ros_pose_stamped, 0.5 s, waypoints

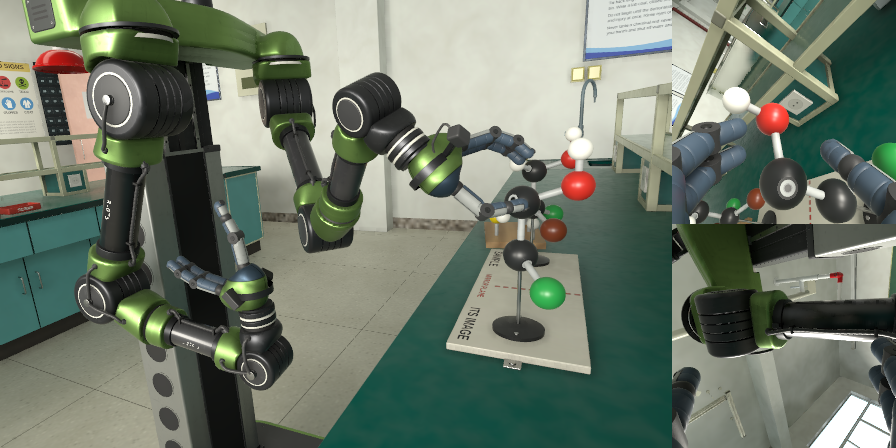R 154 -219 1023, -68 -3 73, -73 -3 -68, 126, tips 0 -75 146, 12 74 147, -12 74 147. L 638 -104 1102, 88 41 -25, 2 -54 -84, 56, tips 0 37 145, 12 -37 147, -12 -37 147. Base. Camera 660 -743 1197, -42 88 -23, 91 42 -7
right_pose: {position: {x: 0.1543, y: -0.2188, z: 1.0228}, orientation: {x: -0.253, y: -0.267, z: 0.673, w: 0.642}}
right_gripper: {position: 0.1261}
right_thumb: {thumb_x: 0.0000, thumb_y: -0.0749, thumb_z: 0.1456}
right_index: {index_x: 0.0115, index_y: 0.0737, index_z: 0.1467}
right_middle: {middle_x: -0.0115, middle_y: 0.0737, middle_z: 0.1467}
left_pose: {position: {x: 0.6385, y: -0.1041, z: 1.1017}, orientation: {x: -0.753, y: 0.239, z: -0.450, w: 0.417}}
left_gripper: {position: 0.0564}
left_thumb: {thumb_x: 0.0000, thumb_y: 0.0370, thumb_z: 0.1452}
left_index: {index_x: 0.0115, index_y: -0.0365, index_z: 0.1466}
left_middle: {middle_x: -0.0115, middle_y: -0.0367, middle_z: 0.1466}
base: {forward: 0.0000, left: 0.0000, turn_left: 0.000}

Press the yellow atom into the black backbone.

right_pose: {position: {x: 0.1543, y: -0.2189, z: 1.0228}, orientation: {x: -0.254, y: -0.267, z: 0.673, w: 0.641}}
left_pose: {position: {x: 0.6346, y: 0.0789, z: 1.2131}, orientation: {x: -0.791, y: 0.058, z: -0.541, w: 0.280}}
left_gripper: {position: 0.0567}
left_thumb: {thumb_x: 0.0000, thumb_y: 0.0380, thumb_z: 0.1452}
left_index: {index_x: 0.0115, index_y: -0.0360, index_z: 0.1466}
left_middle: {middle_x: -0.0115, middle_y: -0.0364, middle_z: 0.1466}
base: {forward: -0.0001, left: 0.0001, turn_left: 0.000}
